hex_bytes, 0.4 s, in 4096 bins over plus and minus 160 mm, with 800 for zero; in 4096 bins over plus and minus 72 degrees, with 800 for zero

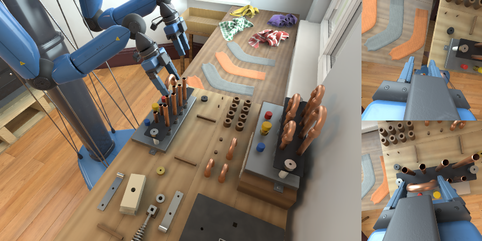R -55 479 595, 45 87 -21, -41 -1 -91, 81. L -3 479 830, 34 93 -16, -41 0 -91, 40. Base. Camera 628, -3 75 66, 100 3 0

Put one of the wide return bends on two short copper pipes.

7DB80083E8008008003EF80080080080080080093B800800800
